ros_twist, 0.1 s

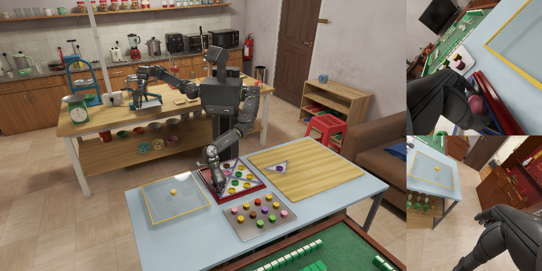R 359 -441 333, 0 0 -100, 100 0 0, 81, tips 13 -10 103, 18 89 104, 3 90 105, -11 90 102, -24 88 86. L 694 110 27, -2 2 -100, -78 -63 0, 30, tips 12 -10 105, 12 -68 105, 5 -37 62, -8 -34 55, -18 -32 49. Base. Camera 1651 340 934, -83 -25 -50, -27 96 -4

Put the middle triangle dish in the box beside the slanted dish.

right_twist: {linear: {x: 0.000, y: 0.000, z: 0.000}, angular: {x: 0.00, y: 0.00, z: 0.00}}
right_gripper: {position: 0.081}
right_thumb: {thumb_x: 0.000, thumb_y: 0.000, thumb_z: 0.000}
right_index: {index_x: 0.000, index_y: 0.000, index_z: 0.000}
right_middle: {middle_x: 0.000, middle_y: 0.000, middle_z: 0.000}
right_ring: {ring_x: 0.000, ring_y: 0.000, ring_z: 0.000}
right_little: {little_x: 0.000, little_y: 0.000, little_z: 0.000}
left_twist: {linear: {x: -0.002, y: 0.002, z: 0.119}, angular: {x: 0.00, y: 0.00, z: 0.00}}
left_gripper: {position: 0.030}
left_thumb: {thumb_x: 0.000, thumb_y: 0.000, thumb_z: 0.000}
left_index: {index_x: 0.000, index_y: 0.000, index_z: 0.000}
left_middle: {middle_x: 0.000, middle_y: 0.000, middle_z: 0.000}
left_ring: {ring_x: 0.000, ring_y: 0.000, ring_z: 0.000}
left_little: {little_x: -0.003, little_y: 0.000, little_z: 0.010}
cmd_vel: {linear: {x: 0.000, y: 0.000}, angular: {z: 0.00}}
